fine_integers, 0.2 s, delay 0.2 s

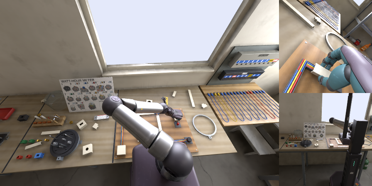R 380 -181 889, 2 -18 -98, -3 -98 18, 18, tips 15 28 124, 23 61 125, 6 62 125, -10 42 56, -22 42 51. Base. Head -4 51. Camera 18 149 1673, 63 -5 -77, -7 -100 0
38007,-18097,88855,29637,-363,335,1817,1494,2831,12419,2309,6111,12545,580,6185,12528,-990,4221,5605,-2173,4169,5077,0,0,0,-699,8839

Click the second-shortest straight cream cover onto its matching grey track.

37991,-18720,88734,30137,-395,259,343,1697,5042,11683,2155,4986,12153,521,5196,12127,-1043,4175,5667,-2103,4091,5140,4,3,0,-699,8839
